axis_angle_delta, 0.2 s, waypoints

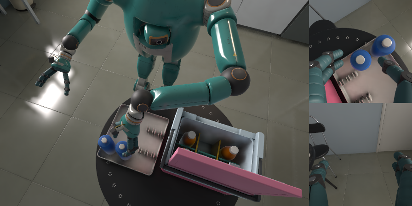R 466 -387 870, 94 -1 -35, -1 -100 -1, 126, tips 0 -75 146, 12 74 147, -12 74 147. L 619 33 918, 45 -23 -86, -58 -81 -9, 70, tips 0 44 145, 12 -43 147, -12 -43 146. Base. Camera 755 187 1619, -44 -11 -89, -31 95 3

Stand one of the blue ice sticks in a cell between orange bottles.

right position: 0.0 0.0 0.0; thumb: 0.0 0.0 0.0; index: 0.0 0.0 0.0; middle: 0.0 0.0 0.0
left position: -0.1 0.1 -1.6; gripper: 7.0; thumb: 0.0 0.0 0.0; index: 0.0 0.0 0.0; middle: 0.0 0.0 0.0
base: 0.0 0.0 0.0
